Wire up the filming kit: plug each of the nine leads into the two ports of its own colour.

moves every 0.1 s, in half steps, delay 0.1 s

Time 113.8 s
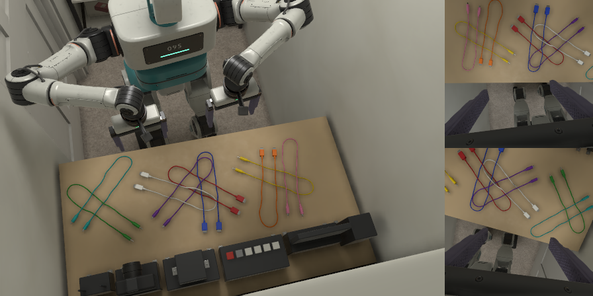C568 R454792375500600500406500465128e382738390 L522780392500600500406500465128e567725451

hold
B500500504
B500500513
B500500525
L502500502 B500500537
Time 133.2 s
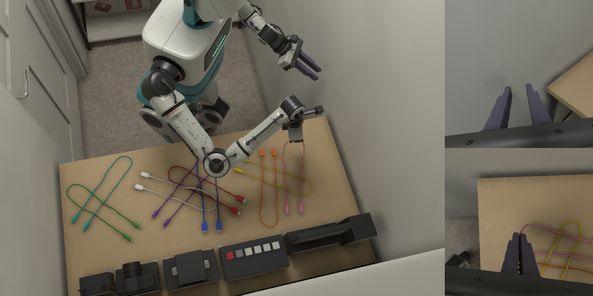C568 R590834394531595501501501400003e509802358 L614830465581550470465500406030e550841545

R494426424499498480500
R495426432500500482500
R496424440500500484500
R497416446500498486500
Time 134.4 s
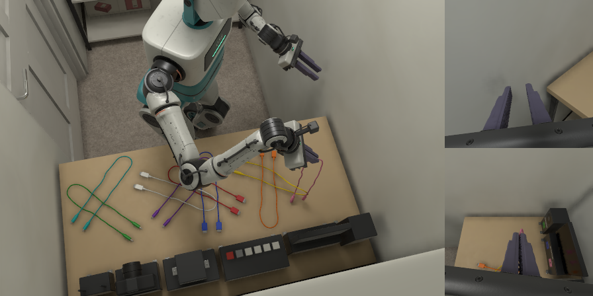C568 R588776355564577503505500400003e496781344 L614830466581550470465500406030e550841545

R503466492499496494500
R511486521500488498500
R519496552500476500500
R531502585500460500500
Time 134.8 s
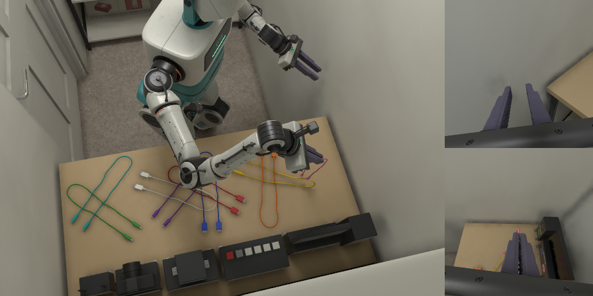C568 R589770356566574508512500401003e499779346 L614830466581550470465500406030e550841545

R539502610500446500500
R541500624500440500500
R541500628500440498500
R539500626500440498500
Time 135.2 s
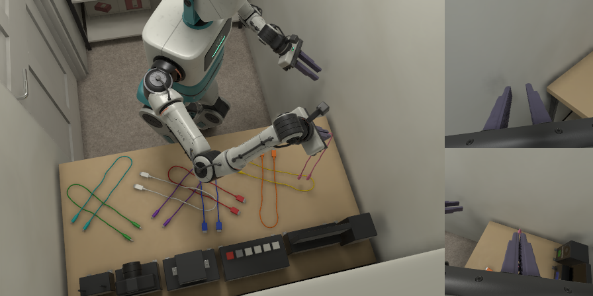C568 R597770381557575533550500414003e513777354 L614830466581550470465500406030e550841545

R536502620500442500500
R525514600500448500500
R512532573500458500500
R491558538496468503500
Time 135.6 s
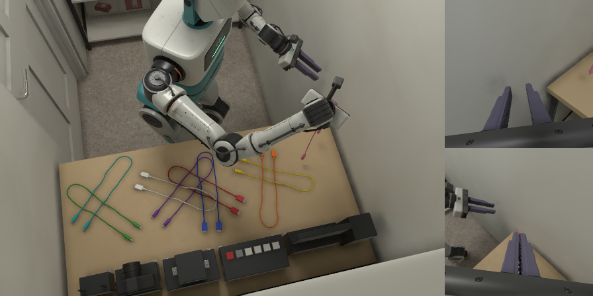C568 R603772405539575554581500442003e524775365 L614830466581550470465500406030e550842545

R473580510494474503500e489542489
R450586490492476503500e463544465
R431584483491476505500e449532452
R416576479489474506500e441524449
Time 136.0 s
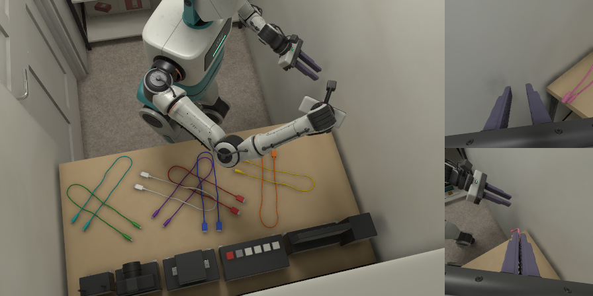C568 R596789406526578556591499459003e518783359 L614830465581550470465500406030e550841545

R408568478489474506500e435518450
R402564477489474506500e436518456
R404564476489474506500e434512460
R408568476488474504500e428512463
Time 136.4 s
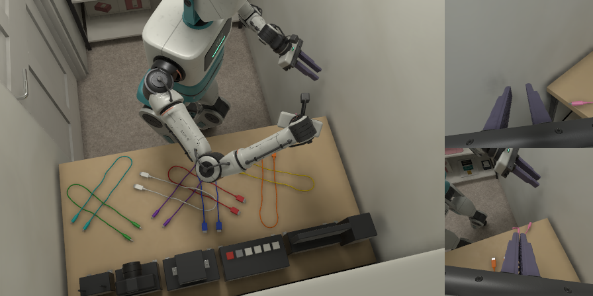C568 R575804402513584553597499478003e503788349 L614830466581550470465500406030e550841545

R410572476488476504500e432518471
R414574479486478504500e437522478
R419578481484478502500
R421580480484478502500
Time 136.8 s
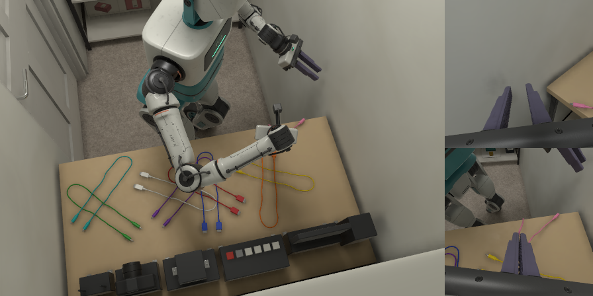C568 R556821397503589546600499495003e488792343 L614830465581550470465500406030e550841545

R421580480484478502500
R423580480486480500500
R427578482486482500500
R433576483486484500500
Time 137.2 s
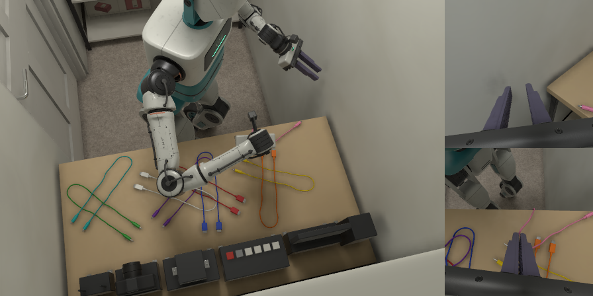C568 R539839392497593535599499511003e473796341 L614830466581550470465500406030e550841545

R441576484486486498500
R448572487486488498500
R456564488488490498500
R473544492492492499500
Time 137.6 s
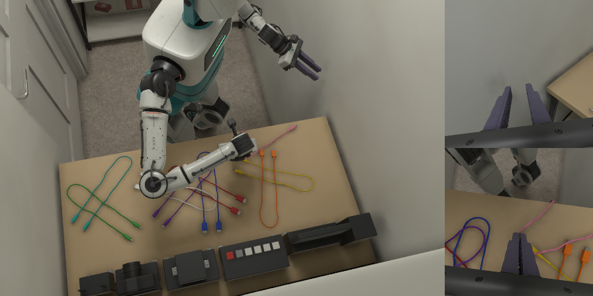C568 R526855389495597525598500521003e461796341 L614830466581550470465500406030e550841545

R485524496496496499500
R494510499
hold
hold
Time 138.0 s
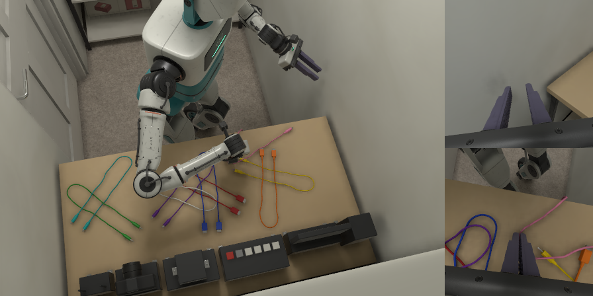C568 R523860388495597522597499524003e459796341 L614830466581550470465500406030e550841545

hold
hold
hold
hold
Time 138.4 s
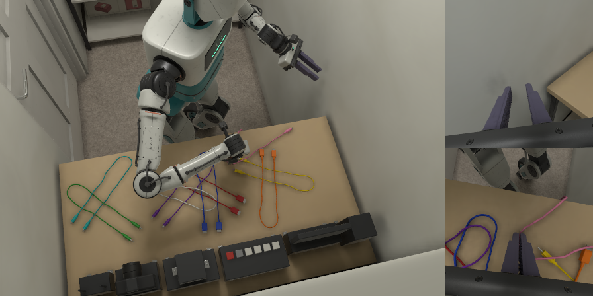C568 R523860388495597522597500524003e459796341 L614830466581550470465500406030e550841545

hold
hold
hold
hold
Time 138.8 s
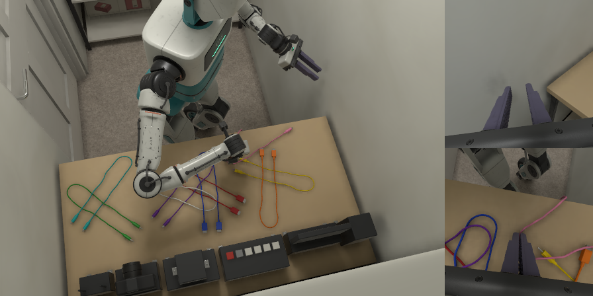C568 R523860388495597522597500524003e459796341 L614830466581550470465500406030e550841545

R500500500498500500515
hold
hold
hold
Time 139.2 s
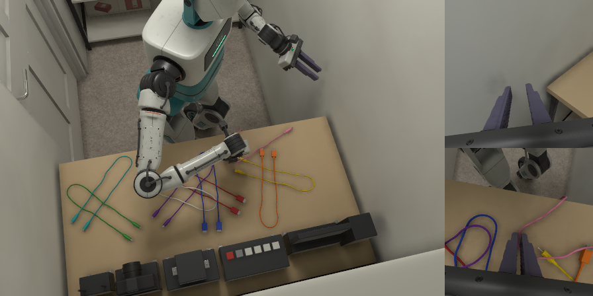C568 R523860388495598521597500524018e460796341 L614830466581550470465500406030e550841545

hold
hold
R500496498
R499488496
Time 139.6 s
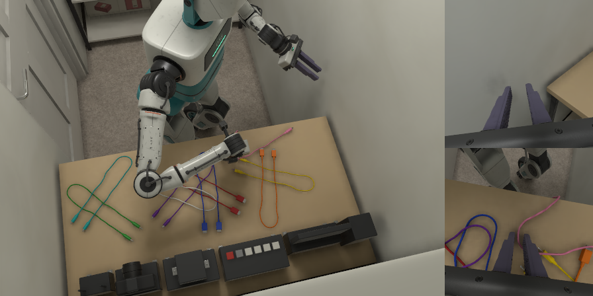C568 R523859388495598521597500524018e459796341 L614830466581550470465500406030e550841545

R501470494
R505444491
R515432494502506500500
R533438504502516502500
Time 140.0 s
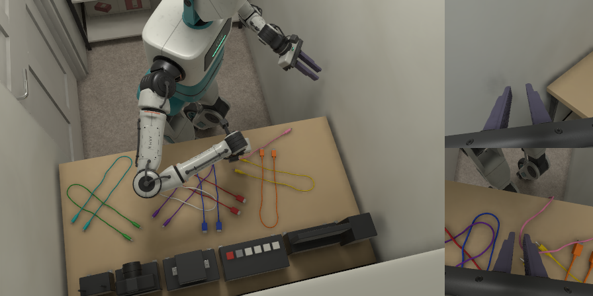C568 R525849387496598522597499522018e461793340 L614830466581550470465500406030e550841545

R557454517502528502500e561502500
R583470533502542500500
R603478545502552500500
R614480549504556499500
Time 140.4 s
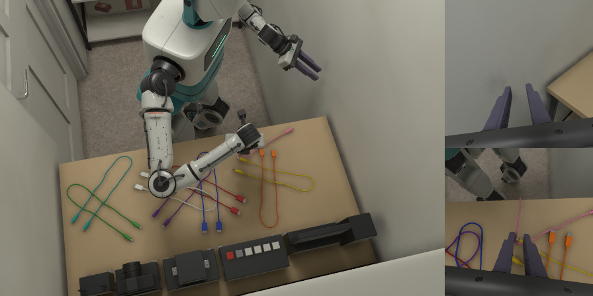C568 R542841393502597524600500493018e478796342 L614830466581550470465500406030e550841545

R616480549504558499500
R616480549504560497500
R616480549503560496500
R615480547503560496500
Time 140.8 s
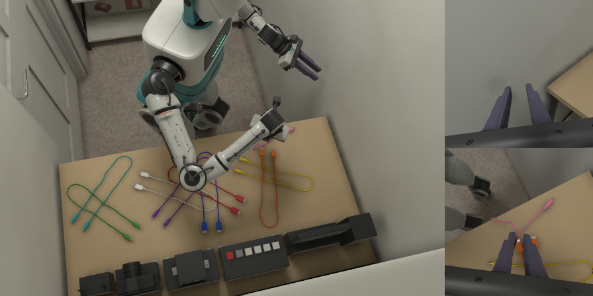C568 R567836405512596523587501451018e500798350 L614830466581550470465500406030e550841545

R617478547503560496500
R617478547501560496500
R609480542501556496500
R596484536501550496500
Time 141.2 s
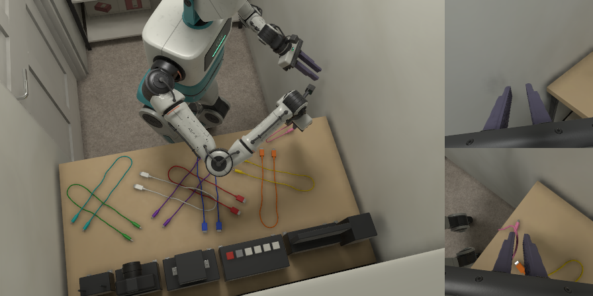C568 R592832415523596517558501418018e519794363 L614830466581550470465500406030e550841545

R572488527501538496500
R544492514499522496500
R521498505499510496500
hold
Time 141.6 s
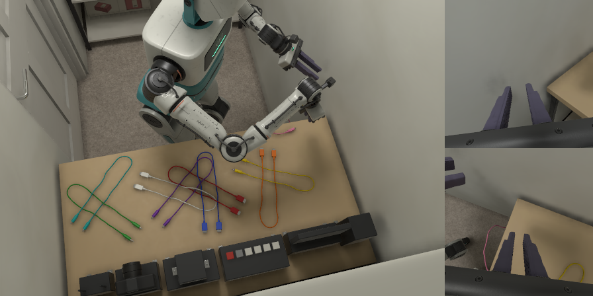C568 R602830419527595512541500409018e526792371 L614830466581550470465500406030e550841545

hold
hold
hold
hold
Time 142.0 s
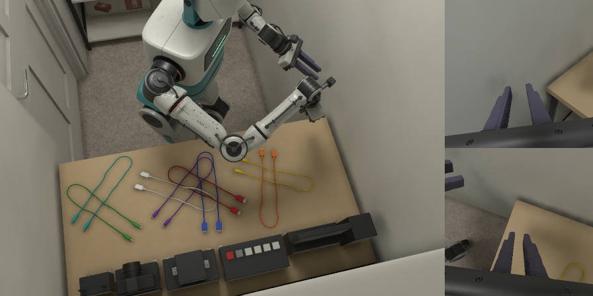C568 R603830419528595512541500409018e526792371 L614830466581550470465500406030e550841545

B500500499
B500500490
B500500474
R500500498 L500500498 B500500457
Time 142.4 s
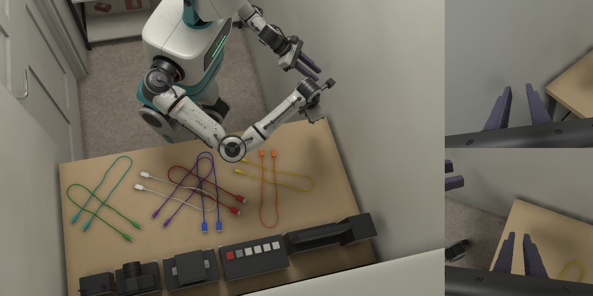C568 R600830415528595511538500407018e522792369 L614830461580550467461500408030e553841543

R499500496 L499500496 B500500449
B500500451
B500500463
B500500482
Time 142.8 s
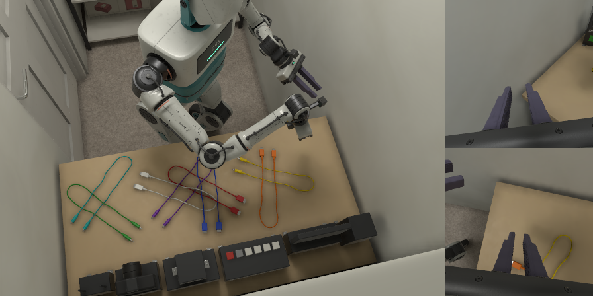C568 R591830398530595507524500403018e507792364 L611830442575550456449501414030e561842531

R500500502 L500500502
R501500504 L501500504
hold
hold
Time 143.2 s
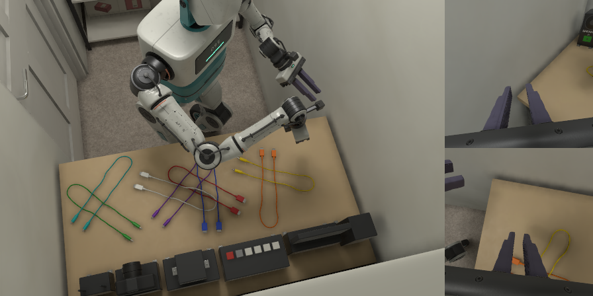C568 R590830398530595507524500403018e506792364 L610830441574550455448500414030e562841531

hold
L496506503502502502500
L493518507505504505500
L482544515510510515500
L469570524515518524500
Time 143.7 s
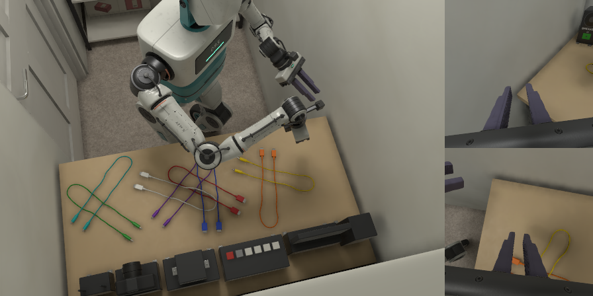C568 R590830398530595507524500403018e506792364 L609833442571554455446501416030e561841535

L456594534522524531500
L449608541529526536500
L447614543533528536500
L446614546535528536500
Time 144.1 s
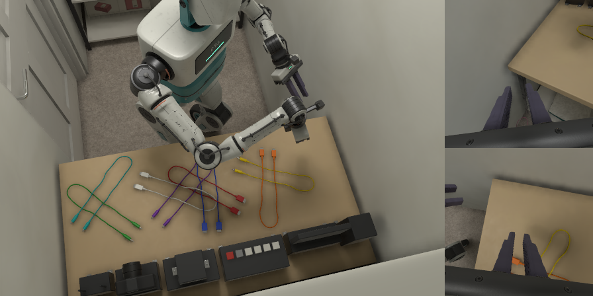C568 R590830398530595507524500403018e506792364 L599854450547576456432501427030e560837547

L446612550539528533500
L446610550538528531500
L448608549540528529500
L450604551540528527500
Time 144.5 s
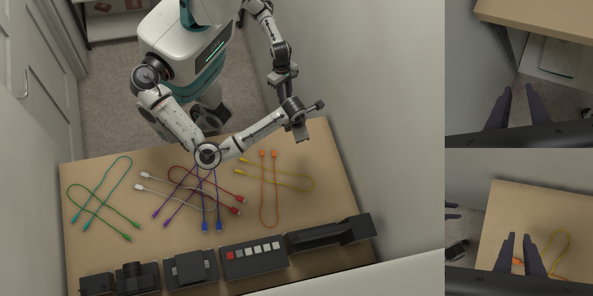C568 R590830398530595507524500403018e506792364 L587879461519595474417500444030e562835549

L458590546537524521500
L465574539530520516500
L477548525519514510500
L489522511511506505500
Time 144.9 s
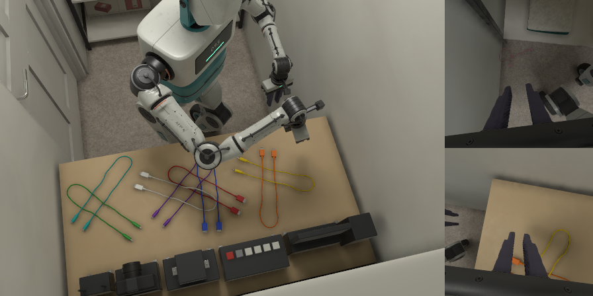C568 R590830398530595507524500403018e506792364 L579897470501600497409500459030e563836545

L497508504
L498502500
hold
hold
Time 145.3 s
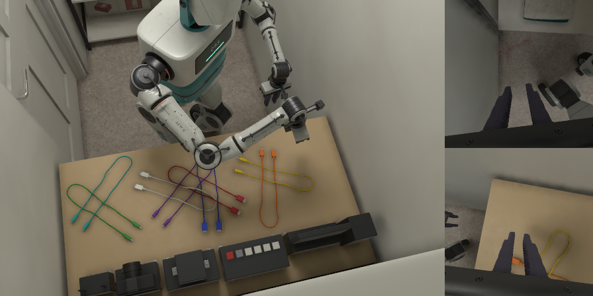C568 R590830398530595507524500403018e506792364 L578899471500600500408500460030e563837544

R495500495502504498500 L500500502500496500500
R486498486501510492500 L499502504500488500500
R465494464502524482500 L495508507500470500500
R444492443502538471500 L493512511498450498496
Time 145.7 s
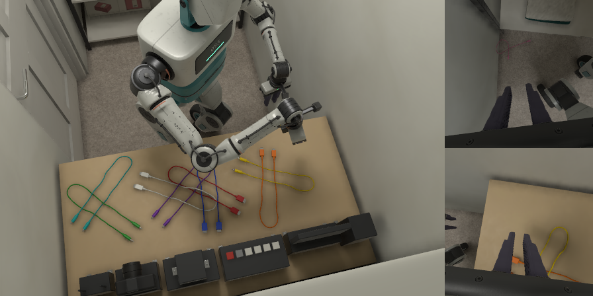C568 R587829394537593505514499401018e500795359 L577900472500600500413500450030e561837545

R425488425501550464500 L492516517498434498500
R416486414498558458500 L490518519500426498495
R409484409492560457500 L491518521500424498500
R409484409486558457500 L491518521500422498500
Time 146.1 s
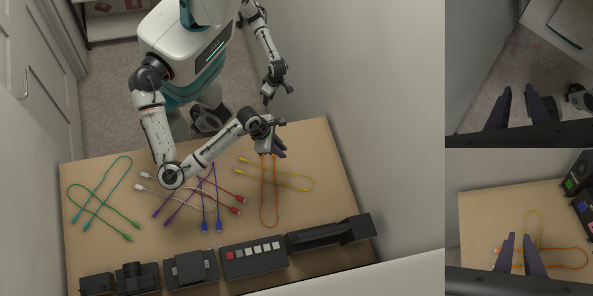C568 R569826375561577482472499404018e470803349 L575903476501600499451500413025e550841547

R416484416485552464500 L491520521500422498500
R428484429486546470500 L489522524500422498496
R451490452489532481500 L484530532500416498500
R475496477493516491500 L478542545501408496500
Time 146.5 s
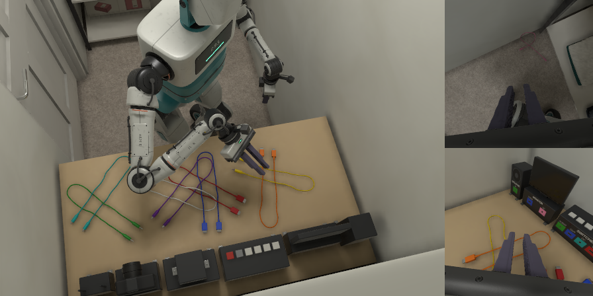C568 R554823361567559454443501418018e452806348 L573909481503600500511500401021e536844548

R493500491 L469562567501406496500
R500500498 L459576582501410496500
R500500500 L456582591504420497500
L456582591504432497500e417476515
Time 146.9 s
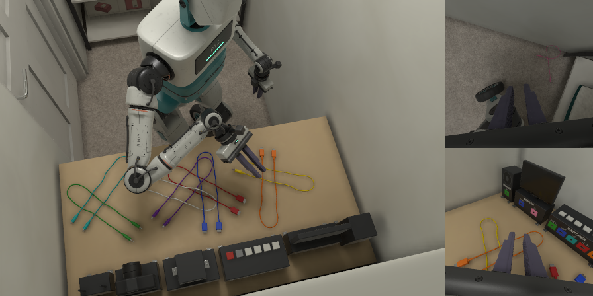C568 R552823359566557452441500419018e451806348 L564924498503600504571500429021e513843550

L455580589503440496500e429476512
L455580589504442497500
L455580589502442498500
L455580589502442498500
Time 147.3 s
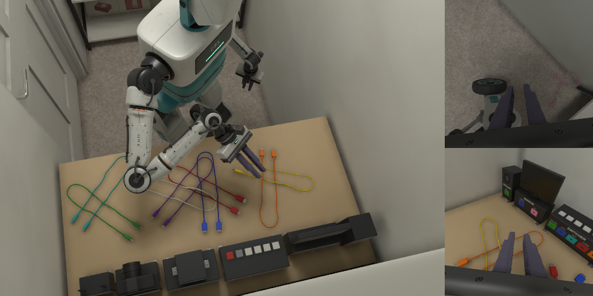C568 R552823359566557452441500419018e451806348 L555942518502600507595500468021e499838551

L453580587504442499500
L453580587504440499500e485504478
L455580587504442499500e499508480
L457578586504444499500e510514481
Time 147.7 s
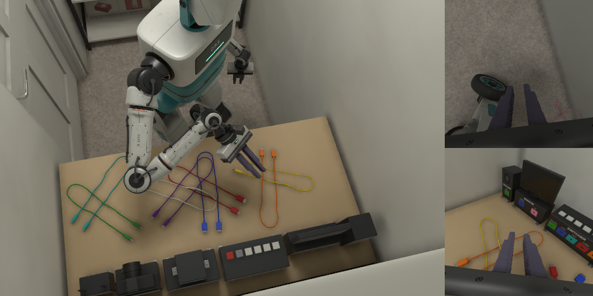C568 R552823359566557452441500419018e451806348 L544960537499599510599500513021e495839546

L460570576504448499500e520518481
L464558565502456500500
L478536543502472502500
L489518522502486502500
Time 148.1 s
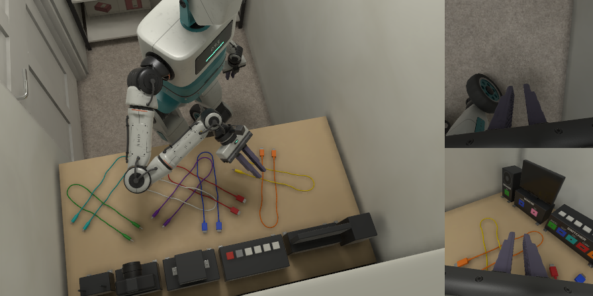C568 R552823359566557452441500419018e451806348 L537973551495599510590500544021e500842543

L497506506
R500500500 L498502502
L500500500500500500500
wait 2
B500500499
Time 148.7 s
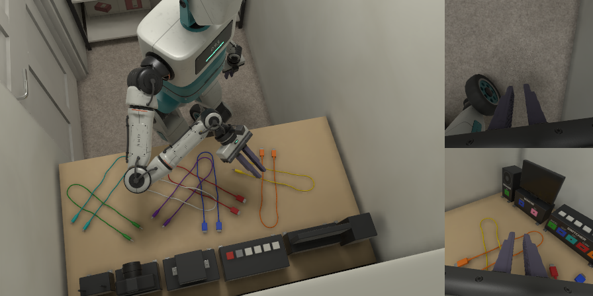C568 R552823359566557452441500419018e451806348 L536974552494599511589500546021e501843543

B501500496
B502500494
B503500491
B504500489
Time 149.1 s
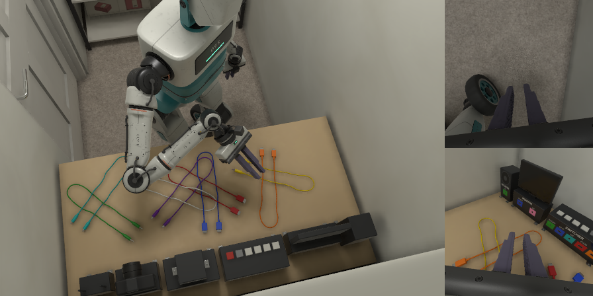C568 R551823358565557450439500420018e449806348 L538974551494599511589500545021e503843542

B505500487
B505500486
B506500484
B506500483
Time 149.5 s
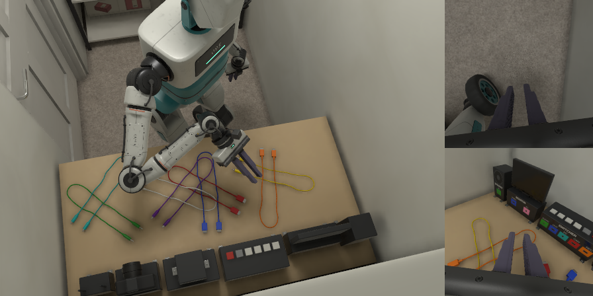C568 R548823353563557448436500423018e445806348 L543974547495599511591500541021e508843540

B506500483
B505500484
B505500485
B505500486
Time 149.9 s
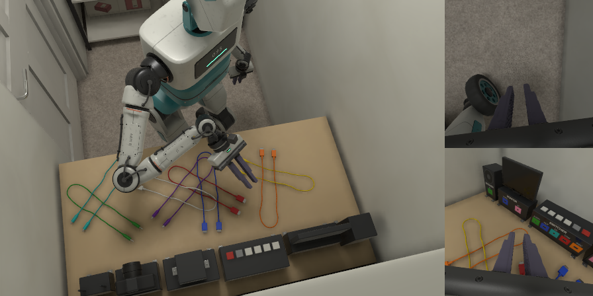C568 R543823349560557445432500426018e441806349 L549974542495599511593500536021e513843537

B505500487
B504500488
B503500490
B502500493
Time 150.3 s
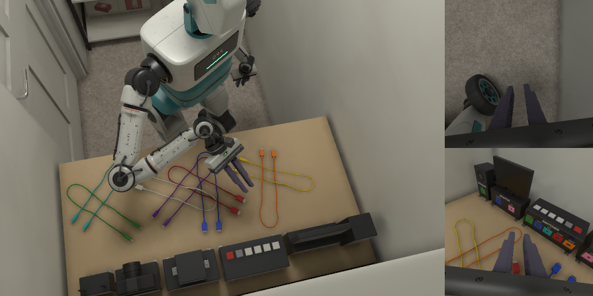C568 R540823345558557442430500429018e438806349 L553974538496599511595500533021e516843534

B502500496
hold
hold
hold
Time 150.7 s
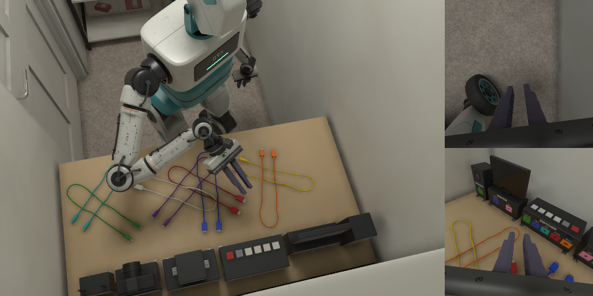C568 R540823344558557442429500429018e437806349 L553974537496599511595500532021e517843534

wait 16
B500500496
B500500488
B500500478
B500500468
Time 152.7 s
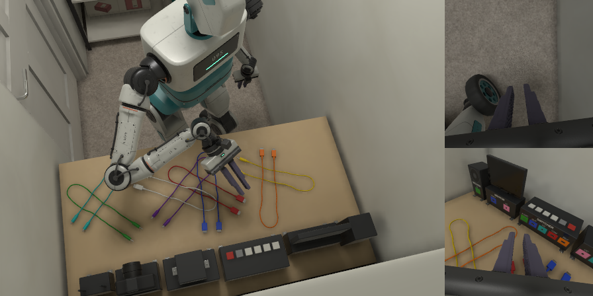C568 R535823343556557440427500432018e433806351 L556974535496599512596500529021e519843533

R498500500 B499500459
B499500452
R498500500 L502500498 B500500445
B500500438
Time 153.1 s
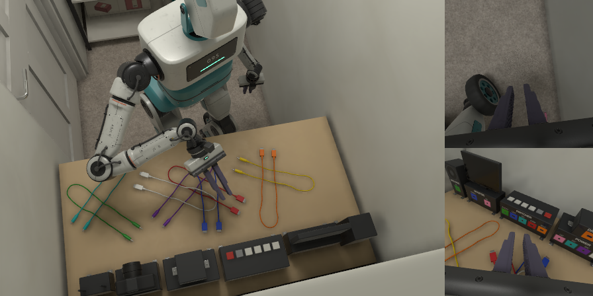C568 R516823337547557433418500443018e416806360 L564974524498599512599500515021e528843527

R500500498 B499500432
B499500427
R498500500 B499500424
B500500421
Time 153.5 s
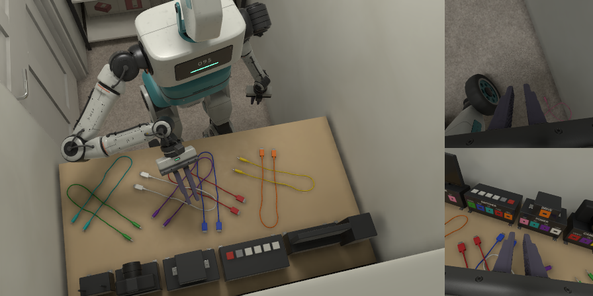C568 R486823334531557424407500462018e393806378 L574974506501599512600500493021e539843517

B500500420
B499500420
B499500422
B499500424
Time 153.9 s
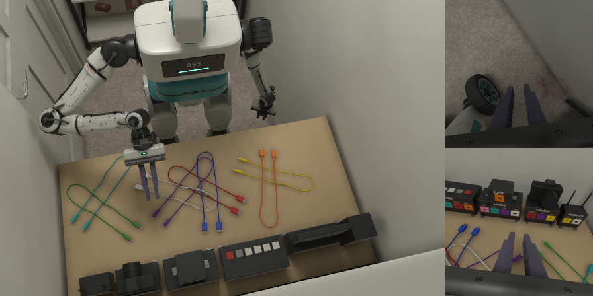C568 R453823338512557419401500486018e374806404 L580974484504599512595500469021e549843503

B499500427
B499500431
B500500437
B500500443
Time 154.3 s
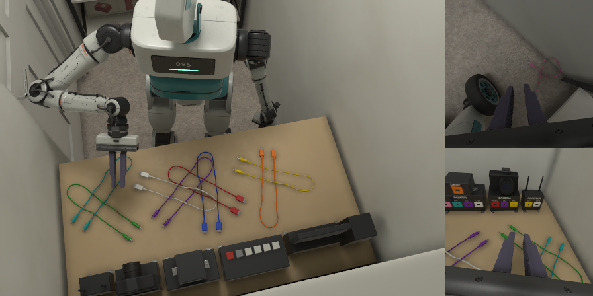C568 R425823349494557418400500507018e362806429 L581974464506599511586500449021e554843489

B500500450
B499500458
R502500500 L500500502 B499500467
B500500477
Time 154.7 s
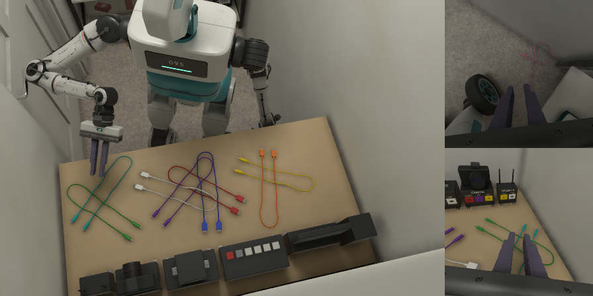C568 R410823358483557420402500521018e358806446 L579974451507599510579500438021e556843480

R502500498 B500500486
L500500502 B500500494
B496500493
L500500500 B491500483
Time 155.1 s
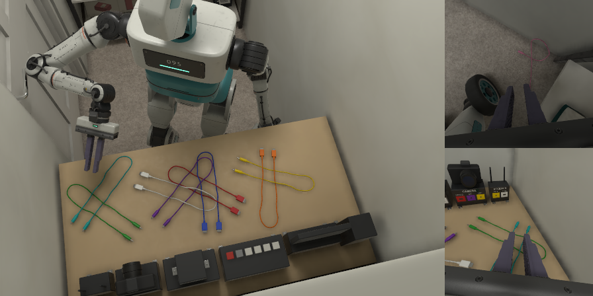C568 R407823360481557420403500524018e357806450 L579974449508599510577500436021e557843478

L500500498 B484501470
B478501459
R500498502 B472501449
R498498502 B468502440
